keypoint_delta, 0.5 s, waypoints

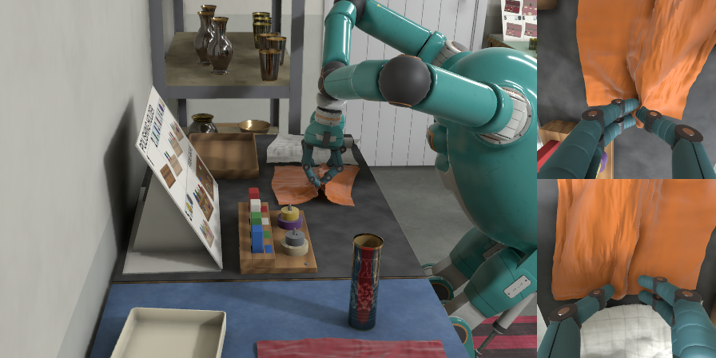R 149 634 1651, -11 99 0, -99 -11 -4, 31, tips 0 -25 145, 12 24 147, -12 24 147. L 118 606 1451, -15 99 -1, 99 15 5, 0, tips 0 19 143, 12 8 143, -12 8 143. Base. Camera 661, 1 38 92, 100 -1 0

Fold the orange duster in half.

R496508499504501501495500501t500500500i500500500m500500500 L500500500t500484493i500511493m500511493 B500500500
